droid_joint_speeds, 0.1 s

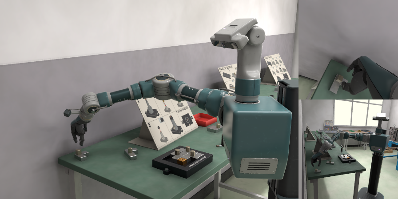R joints 101 42 -115 63 -111 65 -105, 716 -366 81, 0 0 -100, 71 -71 0, 20, tips 15 23 124, 15 72 126, 7 44 74, -10 40 66, -21 39 59. Torso joints 644. Base. Camera 273 1003 610, 8 -97 -23, -100 -8 -1

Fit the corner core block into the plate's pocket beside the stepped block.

[-0.01, 0.01, 0.00, 0.02, -0.01, -0.01, 0.02, 0.79, 0.000, 0.000, 0.000, 0.000, 0.000, 0.000, 0.000, 0.000, 0.000, 0.000, 0.000, 0.000, 0.000, 0.000, 0.000, 0.000, 0.000, 0.000, 0.00]
